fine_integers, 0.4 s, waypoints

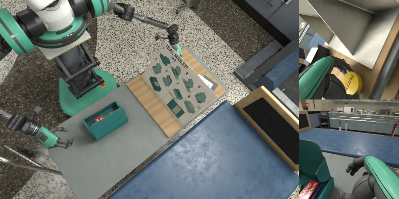R 513 -284 173, 16 57 -81, 99 -8 13, 49, tips 15 15 124, 24 79 126, 7 79 126, -10 40 66, -21 40 59. L 455 517 33, 7 15 -99, -87 49 1, 52, tips 15 -12 124, 24 -78 125, 6 -80 125, -10 -40 59, -21 -40 53. Base. Camera 837 -186 1141, -21 32 -92, 64 76 12
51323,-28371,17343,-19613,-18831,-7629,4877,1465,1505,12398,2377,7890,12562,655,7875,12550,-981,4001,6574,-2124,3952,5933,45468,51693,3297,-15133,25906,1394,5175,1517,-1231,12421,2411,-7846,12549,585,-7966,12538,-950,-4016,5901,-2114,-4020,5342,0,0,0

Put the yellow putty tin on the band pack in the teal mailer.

51332,-28393,17334,-19611,-18829,-7632,4937,1453,1498,12397,2380,7899,12482,659,7870,12554,-987,3998,6559,-2186,3962,5884,46819,52672,11976,-14999,26392,924,3725,1611,-2303,12344,2356,-7306,12505,585,-7404,12437,-1001,-4145,5681,-2132,-4184,5046,-20,-2,-2
